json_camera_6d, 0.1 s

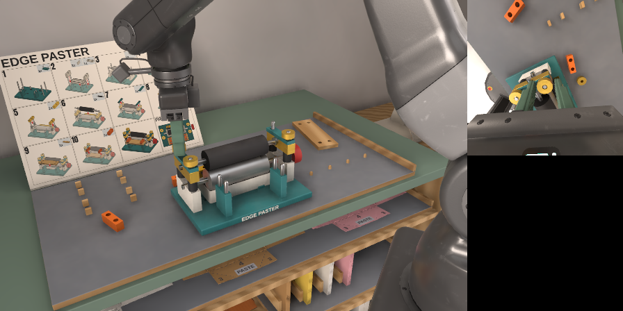R -103 -21 796, 3 88 47, -12 -47 88, 32. Base. Camera 1319, -4 -88 -48
{"arm": {"position": [-0.103, -0.021, 0.796], "rotation": [-0.993, 0.083, -0.088, -0.117, -0.467, 0.877], "gripper": 0.032}, "base": [0.000, 0.000, 0.000]}

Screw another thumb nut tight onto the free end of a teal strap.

{"arm": {"position": [-0.103, -0.021, 0.796], "rotation": [-0.811, 0.304, -0.499, -0.584, -0.371, 0.722], "gripper": 0.032}, "base": [0.000, 0.000, 0.000]}
